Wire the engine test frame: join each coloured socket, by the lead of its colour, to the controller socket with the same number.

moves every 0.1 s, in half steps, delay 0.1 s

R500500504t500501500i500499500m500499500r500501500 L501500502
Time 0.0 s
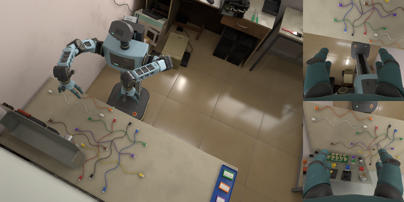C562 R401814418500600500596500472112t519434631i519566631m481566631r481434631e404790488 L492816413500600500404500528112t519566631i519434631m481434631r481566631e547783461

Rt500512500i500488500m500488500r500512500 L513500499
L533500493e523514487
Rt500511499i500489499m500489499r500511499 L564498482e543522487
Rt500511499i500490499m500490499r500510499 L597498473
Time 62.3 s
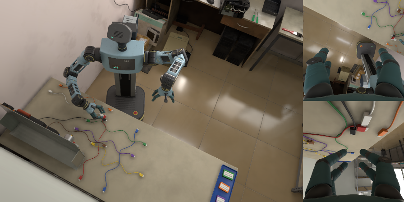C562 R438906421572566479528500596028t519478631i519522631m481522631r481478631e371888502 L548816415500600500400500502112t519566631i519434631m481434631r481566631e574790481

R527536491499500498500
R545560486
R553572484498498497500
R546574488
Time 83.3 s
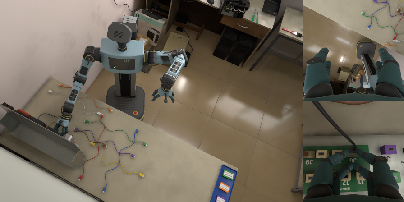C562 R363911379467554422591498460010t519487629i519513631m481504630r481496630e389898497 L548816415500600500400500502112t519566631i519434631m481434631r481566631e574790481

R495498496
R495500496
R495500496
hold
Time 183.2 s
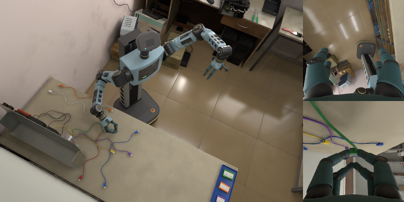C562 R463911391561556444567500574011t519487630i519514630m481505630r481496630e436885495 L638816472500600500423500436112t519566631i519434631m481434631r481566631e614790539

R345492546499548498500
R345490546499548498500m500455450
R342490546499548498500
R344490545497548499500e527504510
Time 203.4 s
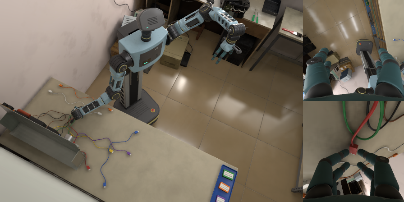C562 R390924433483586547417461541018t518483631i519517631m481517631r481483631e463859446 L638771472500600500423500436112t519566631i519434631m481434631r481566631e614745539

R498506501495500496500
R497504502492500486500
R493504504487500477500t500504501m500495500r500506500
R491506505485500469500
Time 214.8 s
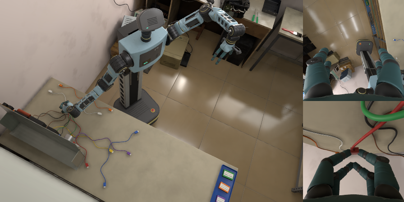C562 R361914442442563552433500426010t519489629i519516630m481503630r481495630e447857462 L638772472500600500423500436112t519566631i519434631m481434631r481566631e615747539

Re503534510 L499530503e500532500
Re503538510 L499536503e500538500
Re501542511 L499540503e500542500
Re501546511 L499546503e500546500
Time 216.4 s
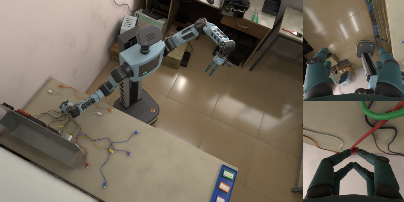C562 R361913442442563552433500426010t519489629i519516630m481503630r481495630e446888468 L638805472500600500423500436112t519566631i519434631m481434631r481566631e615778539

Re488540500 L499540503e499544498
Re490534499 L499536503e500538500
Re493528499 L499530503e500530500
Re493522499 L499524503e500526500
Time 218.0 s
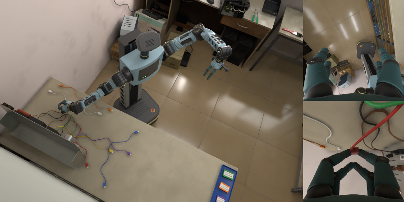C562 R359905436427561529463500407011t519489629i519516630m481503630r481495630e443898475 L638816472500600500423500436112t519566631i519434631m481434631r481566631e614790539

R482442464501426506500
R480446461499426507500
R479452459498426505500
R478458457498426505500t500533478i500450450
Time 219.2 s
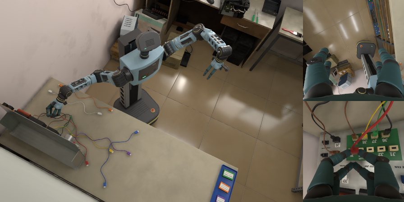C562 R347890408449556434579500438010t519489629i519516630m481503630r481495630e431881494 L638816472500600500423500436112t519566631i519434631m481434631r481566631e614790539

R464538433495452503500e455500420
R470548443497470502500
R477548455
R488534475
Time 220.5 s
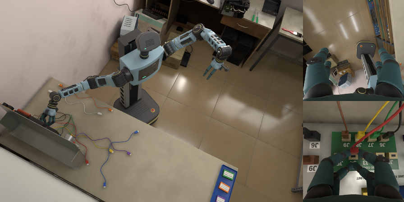C562 R340897394469554421593498462010t519489629i519515630m481503630r481495630e421879478 L638816472500600500423500436112t519566631i519434631m481434631r481566631e614790539

R491490484
R493496488
R495498491
R496498493
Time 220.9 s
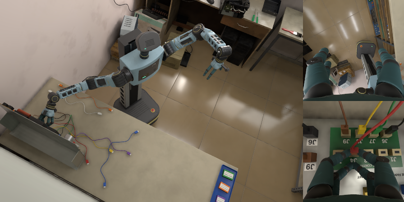C562 R339896391469553421593498462010t519489630i519515630m481503630r481495630e419878476 L638816472500600500423500436112t519566631i519434631m481434631r481566631e614790539

hold
R497502495
R497502495
hold
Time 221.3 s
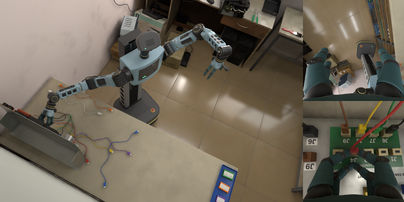C562 R339896391469554421593498462010t519489630i519515630m481503630r481495630e419877475 L638816473500600500423500436112t519566631i519434631m481434631r481566631e614790539

hold
R494502490497500499500
R490504483497498499500
R487506477496498500500
R488506475497498502500
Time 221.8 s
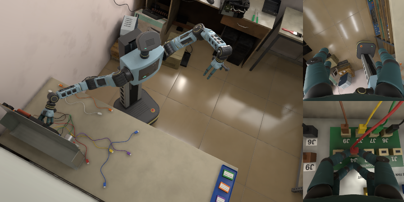C562 R338896390470553421593497463010t519489630i519515630m481503630r481495630e418877474 L638816473500600500423500436112t519566631i519434631m481434631r481566631e614790539

R489508476t500535474i500451455
hold
hold
hold
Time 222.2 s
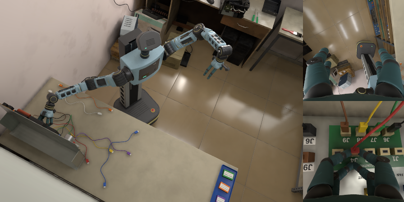C562 R338896389470553420593497463010t519490628i519517630m481503630r481495630e418876472 L638816473500600499423499436112t519566631i519434631m481434631r481566631e614790539

R499504489t499526483i500457469m500461464r500539465
R503502494500502500500t500510496i500483493m500484491r500516491
R505502497t500499500i500501500m500501500r500499500
R507500501500502500500t500498500i500503500m500503500r500497500
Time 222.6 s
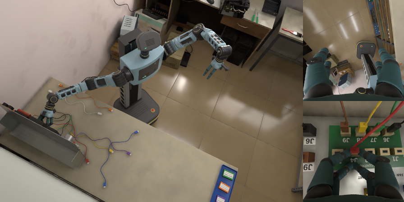C562 R338896389470553421593497463012t519489629i519517630m481504631r481494630e418877473 L638816473500600500423500436112t519566631i519434631m481434631r481566631e614790539

Rt500496500i500505500m500504500r500495500
R506500499500500500500t500494501i500506500m500512500r500490500
Rt500493501i500503500
R505498504t500493502i500498501m500509500r500491501
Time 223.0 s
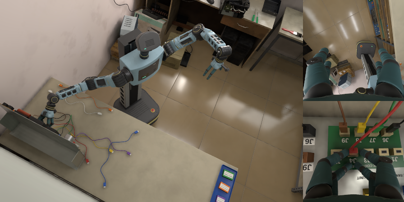C562 R339896389470553421593497463024t519482630i519522630m481512631r481487630e419877474 L638816472500600500423500436112t519566631i519434631m481434631r481566631e614790539

R509496520501500502500t500497501r500493501
R521492541502498503500t500499501i500500501m500506500r500492501
R536484572502492503500i500502500r500495500
R551474598502486503500r500498500
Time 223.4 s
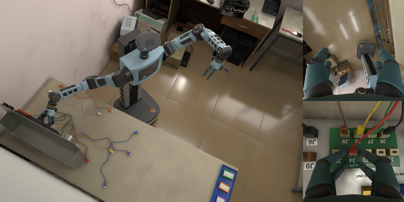C562 R341895393469554421593499463027t519478631i519521631m481520631r481478631e420878477 L638816472500600500423500436112t519566631i519434631m481434631r481566631e614790539

R563468620503476501500
R576466627504470500500
R600474604503464498500
R626486569503460498500
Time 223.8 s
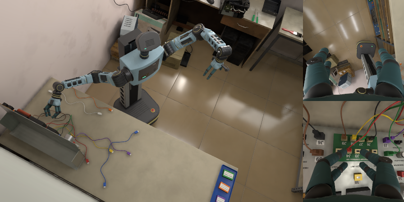C562 R351890412479555419597500475029t519478631i519523631m481523631r481477631e427879491 L638816472500600500423500436112t519566631i519434631m481434631r481566631e614790539

R645502521503460498500
R651512483504460500500
R653518453504462500500
R650518436504462500500
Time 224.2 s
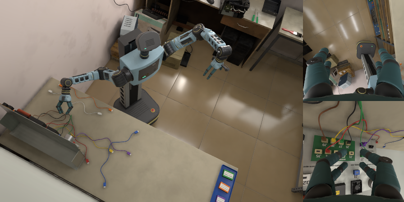C562 R375890416496557418600501496029t519478631i519523631m481523631r481477631e437881501 L638816473500600500423500436112t519566631i519434631m481434631r481566631e614790539

R648518428503462498500
R644518425503462498500
R644518425503464501500
R644518425503464501500
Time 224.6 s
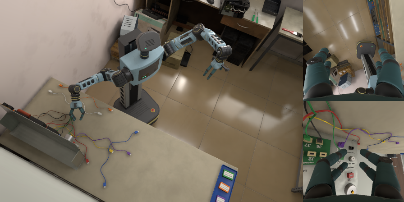C562 R400894405513559420599501516029t519478631i519523631m481523631r481477631e443885501 L638816472500600500423500436112t519566631i519434631m481434631r481566631e614790539

R647518426503464501500
R647518426504464500500
R647518426504464500500e491524457
R645518427504464500500
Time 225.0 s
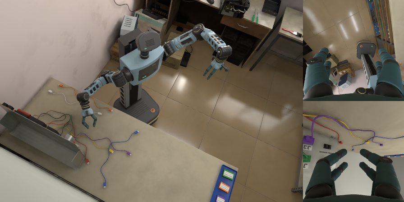C562 R425897393527561426594501535029t519478631i519523631m481523631r481477631e445888498 L638816472500600500423500436112t519566631i519434631m481434631r481566631e614790539

R644518425504464500500
R644518425503464501500
R647516426503464501500
R647516426503464501500e479524406
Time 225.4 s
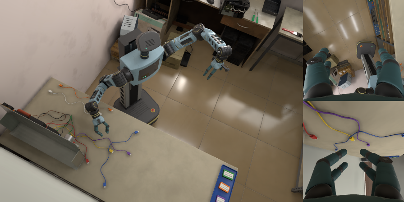C562 R450900381541563434584501554029t519478631i519523631m481523631r481477631e442892489 L638816472500600500423500436112t519566631i519434631m481434631r481566631e614790539

R644516425504464500500e480522392
R642518422504464500500e487518379
R631518414503464501500e490510368
R617516411504466502500e498504363
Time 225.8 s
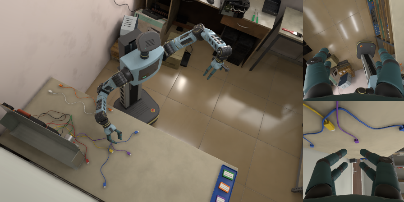C562 R475904368554564446572499570029t519478631i519523631m481523631r481477631e439896472 L638816472500600500423500436112t519566631i519434631m481434631r481566631e614790539

R590510419502472503500
R565506436501480502500
R536502461
hold
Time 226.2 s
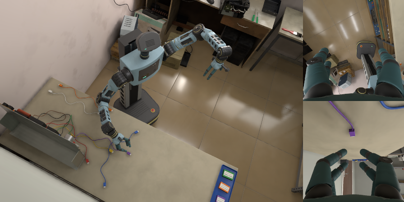C562 R491906356561566455560499580029t519478631i519523631m481523631r481477631e439896451 L638816472500600500423500436112t519566631i519434631m481434631r481566631e614790539

hold
hold
hold
hold
R502516499497496499500
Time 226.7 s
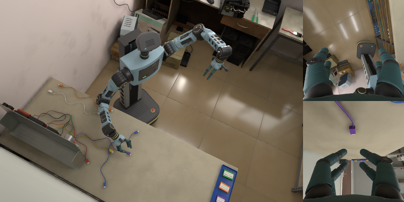C562 R492906354561566456559499581029t519478631i519523631m481523631r481477631e440896448 L638816472500600500423500436112t519566631i519434631m481434631r481566631e614790539

R503534498495492496500
R506558494492486491500
R507570492490482487500
R508572491491484489500
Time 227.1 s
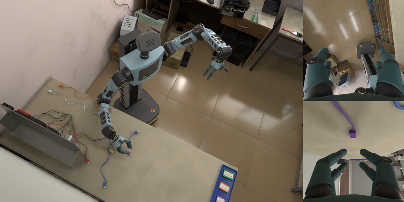C562 R493912354566562457555500584029t519478631i519523631m481523631r481477631e440897449 L638816472500600500423500436112t519566631i519434631m481434631r481566631e614790539

R509566492493488492500t500506500i500495500m500495500r500505500
R509552495
R509538495t500506500i500495500m500495500r500505500
R505522497t500506500i500495500m500495500r500505500
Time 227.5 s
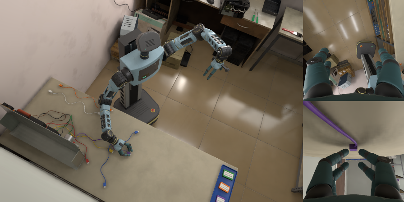C562 R494923352571558460549500587020t519483631i519519631m481519631r481481631e443898449 L638816472500600500423500436112t519566631i519434631m481434631r481566631e614790539

Rt500506500i500495500m500495500r500505500
Rt500501500i500499500m500495500r500505500
Ri500500499m500495500r500505500
R501504502m500495500r500505500
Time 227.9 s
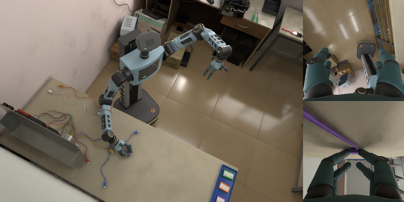C562 R495924352571558460549501587015t519486632i519517631m481513631r481487631e444898449 L638816472500600500423500436112t519566631i519434631m481434631r481566631e614790539

R501502502m500495500r500505500
Rm500495500r500505500
Ri500501501m500495500r500505500
R499500503t500508497i500490497m500490495r500510495
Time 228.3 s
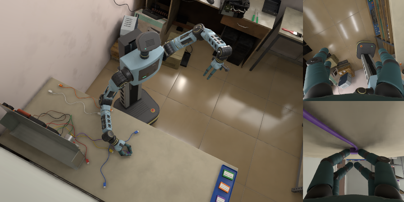C562 R495924351571558460549501587016t518486631i519518631m481508631r481492631e444899449 L638816472500600500423500436112t519566631i519434631m481434631r481566631e614790539

Rt500523487i500467482m500470478r500530478
Rt500535476i500453461m500457457r500543457
R499498503t500535473i500450453m500456450r500544450
R498490504t500534475m500456451r500544451
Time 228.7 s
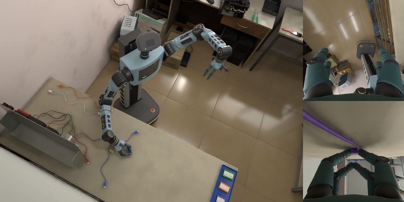C562 R495924352571558460549500587011t518490629i519517631m481504629r481496630e444899449 L638816472500600500423500436112t519566631i519434631m481434631r481566631e614790539

R496480505t500532478i500451456m500458455r500542455
R491462505t500527483i500455465m500462464r500539464
R489450509t500522488i500460473m500467473r500534473e493496499
R489448509t500517492i500467481m500473481r500527481
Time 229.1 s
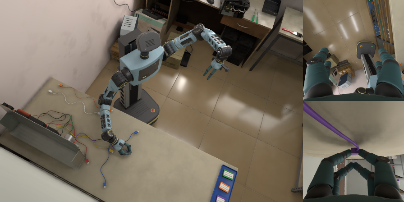C562 R494921352571558460549500587011t518490629i519517631m481505629r481496630e443898449 L638816472500600500423500436112t519566631i519434631m481434631r481566631e614790539

R491456508t500515493i500470484m500476484r500524484
R493472504
R497486502
hold
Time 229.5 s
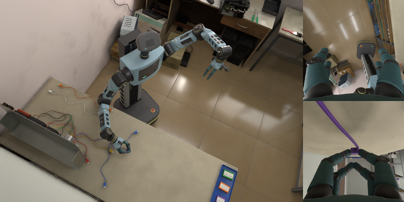C562 R493914353571558460549500587012t518489630i519517631m481505630r481495630e442897449 L638816472500600500423500436112t519566631i519434631m481434631r481566631e614790539

hold
R478494515499506498500
R453490531499512498500
R419482555499524498500
R392478573499530498500t500518491i500467481m500473481r500527481
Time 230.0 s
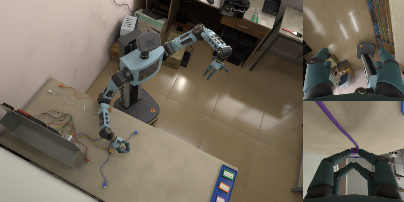C562 R490913355570557458551500586012t518489630i519517631m481505630r481495630e441897452 L638816472500600500423500436112t519566631i519434631m481434631r481566631e614790539

R374472585499538498500t500521489i500463476m500468476r500532476
R365472590499540498500t500525486i500458470m500464470r500536470e506488625
R360472590499540498500t500528483i500455464m500461464r500539464e516482622
R359472591499540498500t500531479i500452458m500458458r500542457e525478612
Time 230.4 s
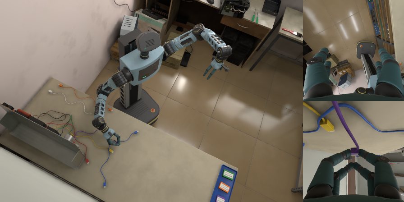C562 R470909367561556444567500574011t518489630i519516630m481505630r481495630e439896472 L638816472500600500423500436112t519566631i519434631m481434631r481566631e614790539

R359472591499540498500t500534475i500450451m500456451r500544451e526474603
R359472591499542498500
R358472590499542498500t500533476
R356472586497542499500
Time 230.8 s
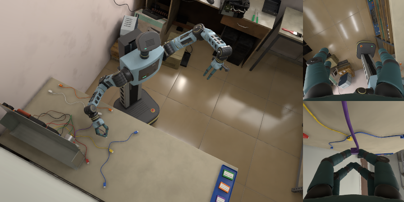C562 R446904381547556431583500556010t518490629i519516630m481504629r481496629e442892490 L638816472500600500423500436112t519566631i519434631m481434631r481566631e614790539

R353472581497540499500
R350472576497540499500
R348472572498542501500
R347472571498542501500
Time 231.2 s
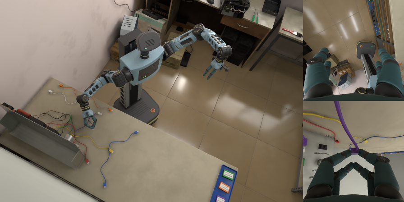C562 R421899394530555422594500535011t518490629i519516630m481504629r481496629e445887500 L638816472500600500423500436112t519566631i519434631m481434631r481566631e614790539

R347472571498542501500
R349470570497542499500
R348472568497542499500
R347472563497544499500
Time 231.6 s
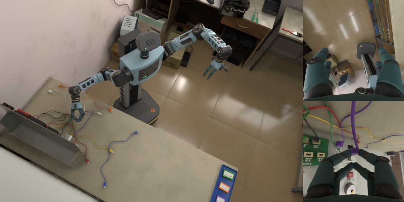C562 R395895406510554416599500512010t518490629i519516630m481504629r481496629e443883503 L638816472500600500423500436112t519566631i519434631m481434631r481566631e614790539

R345476539497548499500
R350480502498550501500
R369492448498550501500
R393504404498546501500
